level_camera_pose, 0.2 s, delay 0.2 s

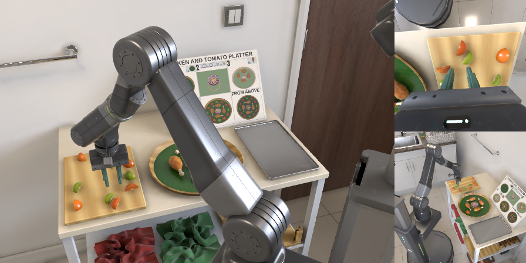R -276 794 906, 0 100 0, -95 0 -31, 30. Base. Camera 866, -1 56 83, 100 1 0
R431698477500600500405500469030 B500500500

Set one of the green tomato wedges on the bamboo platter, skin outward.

R427700473500600500401500517030
